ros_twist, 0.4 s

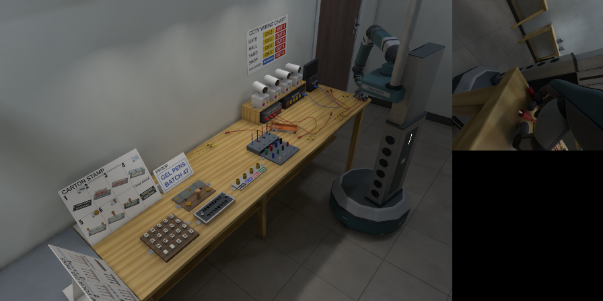R 358 -195 -1, 3 46 -89, -100 6 0, 15, tips 17 26 106, 17 68 107, 6 44 74. Base. Camera -896 1890 1243, 67 -45 -59, -59 -80 -6

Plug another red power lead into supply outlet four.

twist: {linear: {x: 0.000, y: 0.000, z: 0.000}, angular: {x: 0.00, y: 0.00, z: 0.00}}
gripper: {position: 0.009}
thumb: {thumb_x: 0.003, thumb_y: 0.010, thumb_z: 0.000}
index: {index_x: 0.003, index_y: -0.014, index_z: -0.001}
middle: {middle_x: 0.000, middle_y: 0.000, middle_z: 0.000}
cmd_vel: {linear: {x: 0.000, y: 0.000}, angular: {z: 0.000}}
